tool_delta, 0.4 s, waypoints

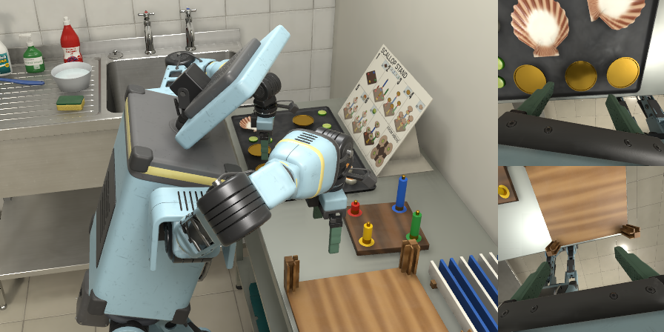R 152 902 1110, 0 100 0, 19 0 -98, 110. L 37 1086 1745, 0 100 -1, -10 -1 -99, 89. Base. Camera 2092, -1 55 83, 100 1 0

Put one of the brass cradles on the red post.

R500501500500500500500 L504499580500500511500
